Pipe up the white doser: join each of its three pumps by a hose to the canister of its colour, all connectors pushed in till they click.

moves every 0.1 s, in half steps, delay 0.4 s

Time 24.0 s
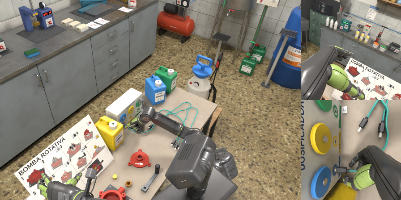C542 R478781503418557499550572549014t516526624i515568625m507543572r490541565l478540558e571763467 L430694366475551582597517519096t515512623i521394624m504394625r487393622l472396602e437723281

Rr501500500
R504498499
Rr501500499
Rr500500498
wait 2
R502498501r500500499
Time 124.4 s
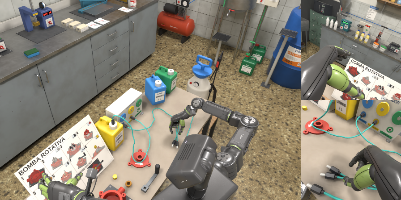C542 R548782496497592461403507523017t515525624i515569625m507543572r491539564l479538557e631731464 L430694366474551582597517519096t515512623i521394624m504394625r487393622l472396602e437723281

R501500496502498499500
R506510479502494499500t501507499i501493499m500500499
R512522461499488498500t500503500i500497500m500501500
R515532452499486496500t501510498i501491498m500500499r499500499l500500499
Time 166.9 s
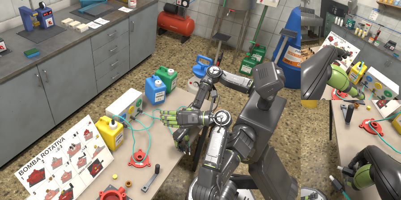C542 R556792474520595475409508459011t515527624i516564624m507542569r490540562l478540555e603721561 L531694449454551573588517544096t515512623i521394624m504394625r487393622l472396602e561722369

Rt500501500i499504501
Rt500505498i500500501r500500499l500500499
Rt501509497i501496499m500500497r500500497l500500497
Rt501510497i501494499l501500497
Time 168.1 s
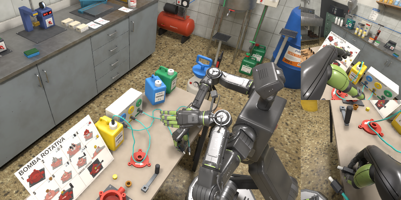C542 R555792474521593469409507459005t515532624i516561624m506543569r490540561l479540555e604725563 L531694449454551573588517544096t515512623i521394624m504394625r487393622l472396602e561722369

R506520505475502484500
R507518504482502489500m500501498r499501499l500501499
hold
hold
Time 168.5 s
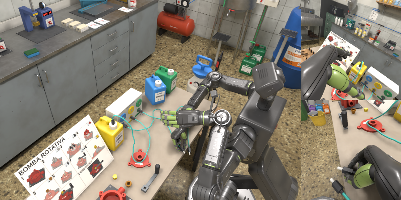C542 R555792475529580448409507459005t515532624i516561624m507544565r490540558l479540553e609736568 L531694449454551573588517544096t515512623i521394624m504394625r487393622l472396602e561723369

Rt501512497i501491498r500502499
Rt502521493i502483494m500500501
Rt503526490i503478491
R508512500
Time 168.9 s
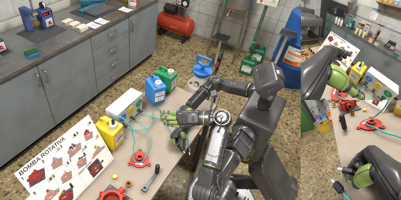C542 R555792475532572439409507460006t515532624i517561624m507544563r490541557l478541552e613745570 L531694449454551573588517544096t515512623i521394624m504394625r487393622l472396602e561723369

R509502502t502526489i503477490m500501499
R507488504501498498500
R497470511502496501500l500500499
R488458522504496507500t505517494i491490496r500501499e498468509
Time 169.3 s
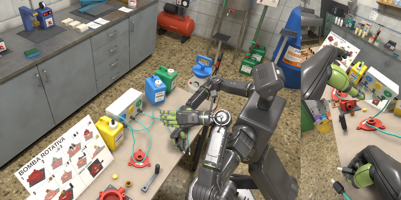C542 R555792475532572439409507460005t516533624i516561624m507544564r490543556l478542552e613745570 L531694449454551573588517544096t515512623i521394624m504394625r487393622l472396602e561723369

R484464530507496508500t508505500i488499500
R486474529507496508500t509504500
R490486517504496507500i496492497
Rt504509497
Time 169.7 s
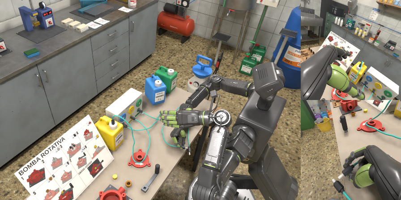C542 R555789477533574441409508458000t507540621i529554623m507545563r490543556l478542551e613743570 L531694449454551573588517544096t515512623i521394624m504394625r487393622l472396602e561723369

hold
Rt501510497i501490497
R504496505
R506486521504498507500t500510497
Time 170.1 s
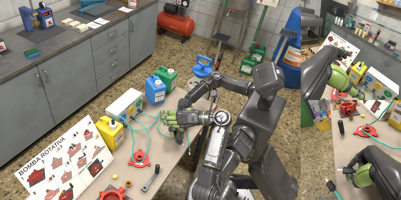C542 R552784482531578445410505456004t511535623i517562625m507545563r490544556l478542551e613738572 L531694449454551573588517544096t515512623i521394624m504394625r487393622l472396602e561723369

R507474540508494514500
R510460557514490521500
R512452569517486524500
R514450575518484526500
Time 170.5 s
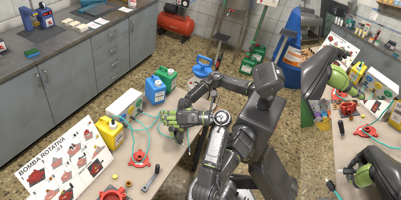C542 R552784483531578445410504456004t509535623i516561625m507545563r490544556l478542551e613738572 L531694449454551573588517544096t515512623i521394624m504394625r487393622l472396602e561723369

R514450575519486528500e543462542
R514450575519486528500e545460539
R514450575518484526500
R511452574518486526500t503511497i501490497
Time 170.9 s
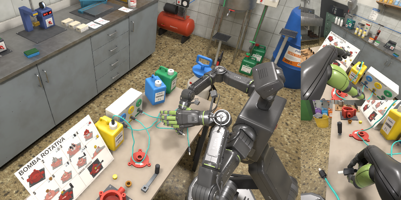C542 R554777494522587455414496450003t507535623i516560625m507545563r490544556l478542551e619732580 L531694449454551573588517544096t515512623i521394624m504394625r487393622l472396602e561723369

R511452572519486528500t503510497i501491497
R508456571520486527500
R503456568518486526500i501492497
R501456566518486526500
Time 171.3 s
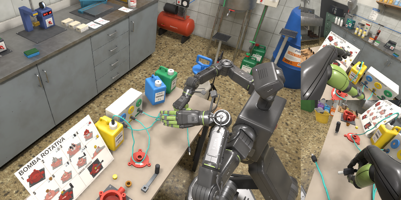C542 R556765513506596472423486438003t507535623i516560625m507545563r490544556l478542551e629725588 L531694449454551573588517544096t515512623i521394624m504394625r487393622l472396602e561723369

R499456567519486528500e536484515
R496458564519486528500
R495460562518486526500
R493460560518484526500
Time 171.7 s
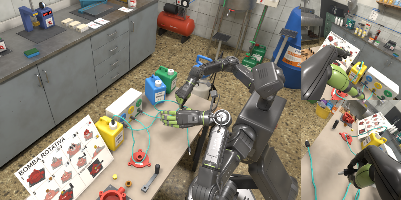C542 R557756529487598486433481428002t505535623i516560624m507545563r490544556l478542551e639722594 L531694449454551573588517544096t515512623i521394624m504394625r487393622l472396602e561723369

R491462561519486528500
R490462559520486527500
R490462559520486527500
R488464558519486528500
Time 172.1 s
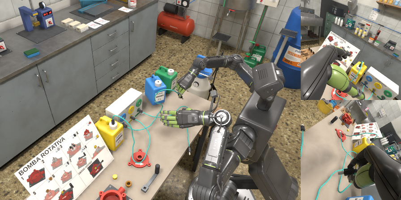C542 R555748542471596496444480419002t506535623i516560624m507545563r490544556l478542551e646720597 L531694449454551573588517544096t515512623i521394624m504394625r487393622l472396602e561723369

R485466556519486528500
R479470556519486528500e502502501
R470474555519486528500e496504499
R456484550519486528500e480512495
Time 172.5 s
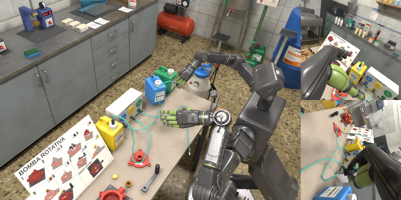C542 R552739555452587506458483411002t506535623i516560624m507545563r490544556l478542551e650721598 L531694449454551573588517544096t515512623i521394624m504394625r487393622l472396602e561723369

R443496546519486528500e466520489
R432506539517488524500e451520483
R427514530514490521500e448520478
R437516520511492518500t505511497i501491497
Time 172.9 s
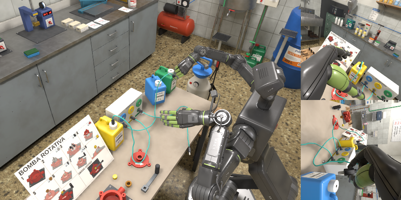C542 R545732569432572512472490404002t505535623i516560624m507545563r490544556l478542551e651722598 L531694449454551573588517544096t515512623i521394624m504394625r487393622l472396602e560723369

R452512514510494514500t506514496i502488496
R477508507t505512497i501490497
R497500503501500504500t505510498i500493498
hold
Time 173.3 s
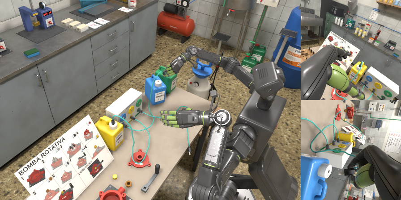C542 R529734577420558513482497402002t505535622i517560624m507545563r490544556l478542551e641726595 L531694449454551573588517544096t515512623i521394624m504394625r487393622l472396602e560723369

R504496501t506510497
hold
hold
R502496499
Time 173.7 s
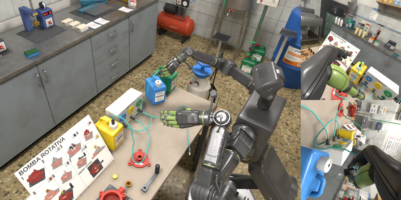C542 R524735579417554513485500401002t505535623i517559624m507545563r490544556l478542551e636728592 L531694449454551573588517544096t515512623i521394624m504394625r487393622l472396602e560723370

R502494499
hold
hold
hold
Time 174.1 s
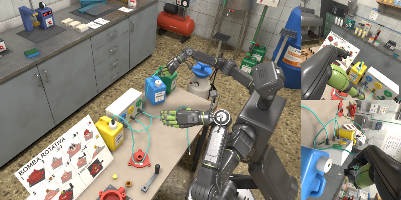C542 R524735579417554513484500401002t505535622i516560624m507545563r490544556l478542551e636728592 L531694449454551573588517544096t515512623i521394624m504394625r487393622l472396602e560723370

hold
hold
R502506501488500503500
R501512502475500507500
R501518502470500511500
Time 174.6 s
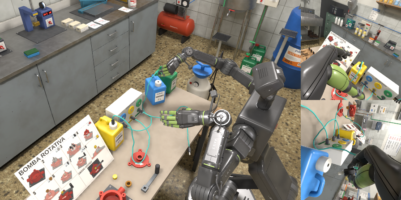C542 R524735579417554513484500401002t505535622i516560624m507545563r490544556l478542551e636728592 L531694449454551573588517544096t515512623i521394624m504394625r487393622l472396602e560723370

R500518500468500511500
R500518500468500511500
R500516500470500511500
R500512500475500507500e502532493
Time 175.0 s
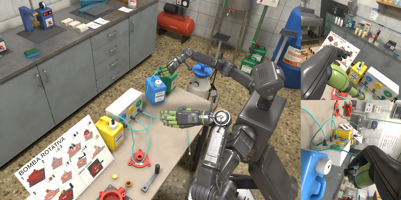C542 R524736579416553508484491402002t505535622i516560624m507545563r490544556l478542551e636732592 L531694449454551573588517544096t515512623i521394624m504394625r487393622l472396602e560723370

R502508501481500506500e501522496
R504504501e501512498
hold
hold
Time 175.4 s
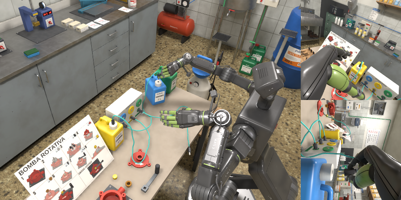C542 R523740578411546496486467407002t505535622i516560624m507545563r490544556l478542551e637743590 L531694449454551573588517544096t515512623i521394624m504394625r487393622l472396602e560723370

hold
hold
hold
hold
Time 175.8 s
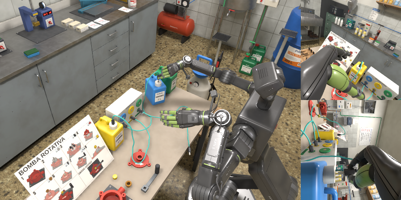C542 R523742578410544493487459410002t505535622i516560624m507545563r490544556l478542551e637745590 L531694449454551573588517544096t515512623i521394624m504394625r487393622l472396602e560723369

R504498501
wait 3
R501502502
R500506500
R500506500
R502506501
R504508501
R505510503
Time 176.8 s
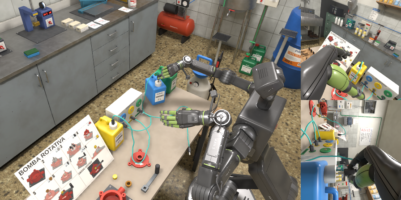C542 R523742578410544493487459410002t505535622i516560624m507545563r490544556l478542551e638746590 L531694449454551573588517544096t515512623i521394624m504394625r487393622l472396602e560723369

R504510505
R504512505
R504514505t505511497i502488496
R503516503t505513496i503484494
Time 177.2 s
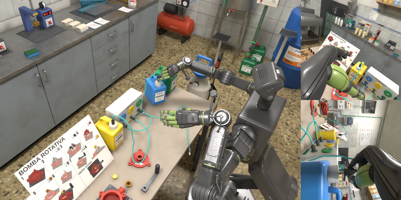C542 R523744578410544493487459410002t505535622i516560624m507545563r490544556l478542551e637747589 L531694449454551573588517544096t515512623i521394624m504394625r487393622l472396602e560723369

R503516503t505515495i503481492
R501514504t506517494i503479491
R501512504t507519493i504477490
Rt508520492i505475489
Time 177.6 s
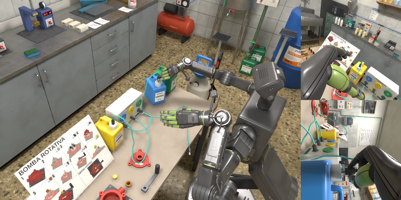C542 R523746579410543493488459410001t505537622i516561625m507545563r490544556l478542551e638748589 L531694449454551573588517544096t515512623i521394624m504394625r487393622l472396602e560723369

Rt508520493
Rt508519493
Rt506515495i504481492
R501502502t502505499i501493498
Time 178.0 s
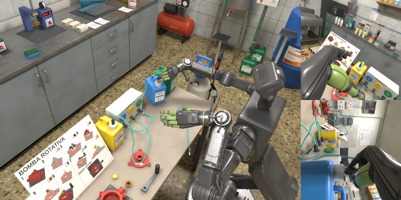C542 R523747579410543492488459410000t503538621i516561624m507545563r490544556l478542551e638749588 L531694449454551573588517544096t515512623i521394624m504394625r487393622l472396602e561723369

R502496499t500499500i500501500
R501494498t500497500i498503500
R502492499t500497500i499504500
R500482500504500501500
R500474500508500500500
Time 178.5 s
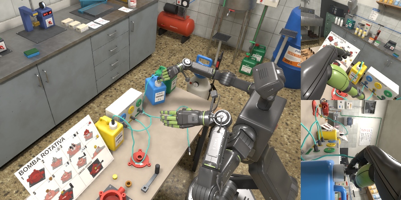C542 R523747579410543492488458410000t503538621i517561624m507545563r490544556l478542551e638749588 L531694449454551573588517544096t515512623i521394624m504394625r487393622l472396602e561723369

R502470499510500499500t504495501i500499500m500500502r500499502l500499501
R502474501508500500500t507494502i500500501m500499506r500497504l501498505
R501482502t509494502i500501500m500499504r500497506l500499504
R501494502502500499500t508496502m500499507r500497504l501498504
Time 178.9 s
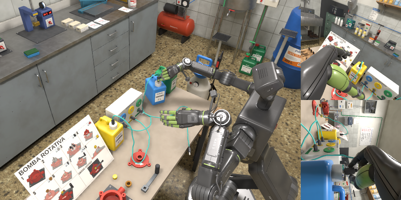C542 R523746579410544493487460409005t503535621i515565625m507545563r490544556l478542551e638748589 L531694449454551573588517544096t515512623i521394624m504394625r487393622l472396602e560723369

R502498501i500501500m499501504r500499506l501499504
Rm499501504r500500504l501499504
Rt502499500m500500502r500501503l500501503
R502498501m500500502r500500502l500500501
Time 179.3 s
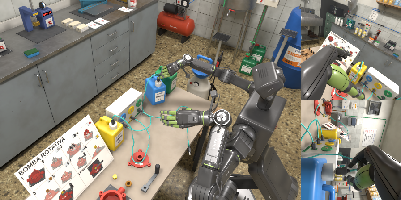C542 R523741579411544496487465407010t509530623i515565625m507544567r490541559l478540554e637744590 L531694449454551573588517544096t515512623i521394624m504394625r487393622l472396602e560723369

R501500502t501505500i500496500m500499503r500500501l500500501
Rt500505500
R500498500i500496500
Rt500504500i500495500e501494502
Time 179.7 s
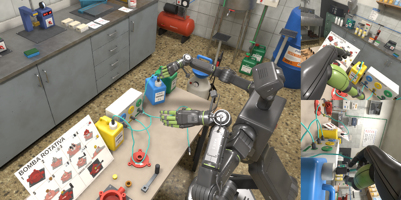C542 R523741579411545496487466407014t514527624i515567625m506545571r490540565l479539559e637744590 L531694449454551573588517544096t515512623i521394624m504394625r487393622l472396602e560723369

hold
Rt500504500i500495500
Rt500499500i501495500
Rt500499500i500497500
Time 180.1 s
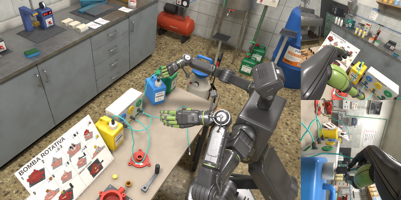C542 R522741579411545496487465407008t515531624i515564625m506544574r490540566l479539559e636744589 L531694449454551573588517544096t515512623i521394624m504394625r487393622l472396602e560723369

Rt501506498i501495498m500500499
Rt501510498i501492497m500500497r500500497l501500497
R504500501
R505510503t501509498m500500497r500500497
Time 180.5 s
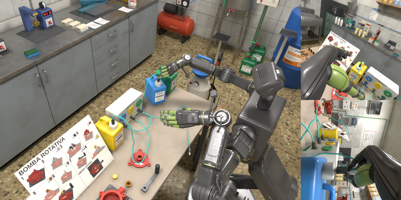C542 R522741579411545496487466407003t515533625i516559626m506544574r490540566l479539559e636743590 L531694449454551573588517544096t515512623i521394624m504394625r487393622l472396602e561723369

R506520507i501492498m500500497r500500497l501500497
R506524505t502510497i502490497m500500497r500500497
R503528503t503510497i502487496m500500497r500500497
R502528506t504511496i503484494m500500497r500500497l500500498
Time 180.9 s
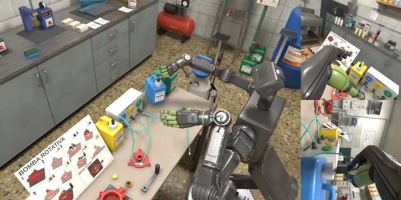C542 R522741579411545496487466407001t515535624i516558625m506544572r490540564l479539557e636743590 L531694449454551573588517544096t515512623i521394624m504394625r487393622l472396602e561723369

R500530508t505512496i503482493m500500497
R503528510t506512496i504479492m500500497r500501498l500501498
R505526511t506513496m500500497r499501498
R507526508m500500497
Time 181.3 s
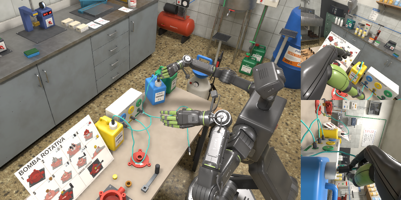C542 R523743580410543496487465407000t511539623i515560626m506544569r491540560l480539555e637745589 L531694449454551573588517544096t515512623i521394624m504394625r487393622l472396602e561723369

R506526505m500501498r499501499l500501499
R503526503
R501526504
Ri504477491r500502499l500501499
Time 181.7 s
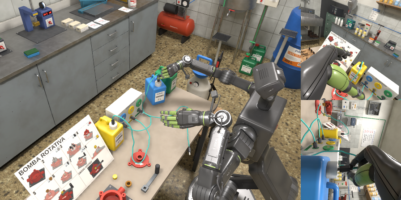C542 R523743580410543496488465407000t511542622i515562626m506544565r491540558l479540552e637745589 L532694448454551573588517544096t515512623i521394624m504394625r487393622l472396602e561723369

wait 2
R498532507
R495536510
R496536509
hold
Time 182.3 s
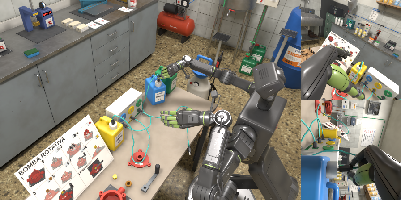C542 R523743580410543496488464407000t511542622i516562626m506545563r490542556l478541551e637746589 L532694449454551573588517544096t515512623i521394624m504394625r487393622l472396602e561723369

hold
R503504497t504508497i502482494
R505484490t501503499i500494498
R505484490t500500499i500502500
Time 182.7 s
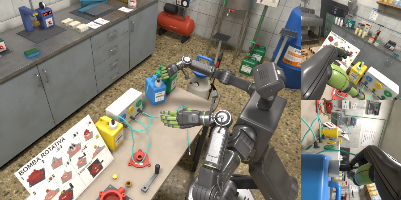C542 R522744581410543495488464407000t511543622i517563626m506545563r490543556l478542551e636746588 L532694448454551573588517544096t515512623i521394624m504394625r487393622l472396602e561723369

R507488494t500499499i500506500
Rt500495500i499509501
Rt502485501i499508500m500498503r500499502l500499504
Rt504483502m500500506r500498506l500499503
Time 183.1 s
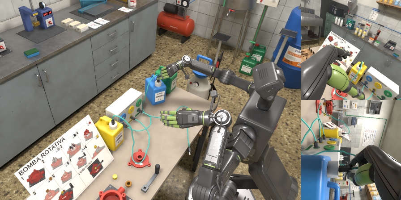C542 R522743580411545496487465407000t512540623i517560626m506545563r490543556l478542551e636745589 L531694449454551573588517544096t515512623i521394624m504394625r487393622l472396602e561723369

Rt503488502i499502500m500500506r500499504l501498506
R501498502t502496501i499500500m500500506r500499503l500500503
Rm500500502r500500502l500500503
Rm500500502l500500502
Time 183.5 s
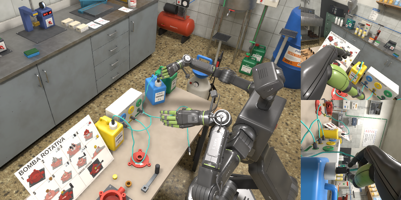C542 R522742579411545496487466407006t511536623i516568626m506545564r490542557l478541551e637744589 L531694449454551573588517544096t515512623i521394624m504394625r487393622l472396602e561723369

Rm500500502r500500502
Rr500500502
Rm500500502r500500502l501500501
Rm500500502r500500502
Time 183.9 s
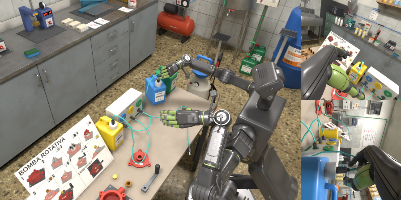C542 R522742579411545496487466407018t514524624i515570626m506544571r490541562l478540556e636744589 L531694449454551573588517544096t515512623i521394624m504394625r487393622l472396602e561723369

R504496501
R515486502l500499501e514488511
R536472502r500499501
R557462496497502497500
R572458481491502492500
R568464461488504487500
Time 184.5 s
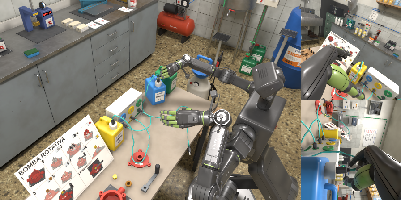C542 R522742579411545496487466407017t515525624i515570626m507544574r490541565l479540559e636744589 L531694449454551573588517544096t515512623i521394624m504394625r487393622l472396602e561723369

R551482439482508480500
R536496425478510475500e532466516
R531500420478510473500
R529500421478510475500
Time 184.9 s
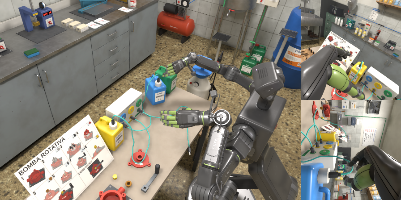C542 R531736578412546496485464408017t515525624i515570626m507544574r490540566l479539560e647741595 L531694449454551573588517544096t515512623i521394624m504394625r487393622l472396602e560723369

R530502423476510476500
R528504425476512474500
R528506423476510474500
R529508421478510473500
